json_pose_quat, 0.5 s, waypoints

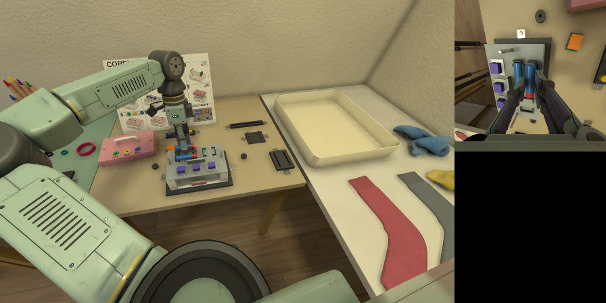R 677 -15 113, -20 3 -98, 97 -14 -20, 17. Base. Camera 230 -25 546, 63 -21 -75, -31 -95 0
{"arm": {"position": [0.677, -0.015, 0.113], "rotation": [0.078, -0.752, -0.651, 0.067], "gripper": 0.017}, "base": [0.000, 0.000, 0.000]}

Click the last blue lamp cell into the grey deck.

{"arm": {"position": [0.676, -0.015, 0.099], "gripper": 0.000}}
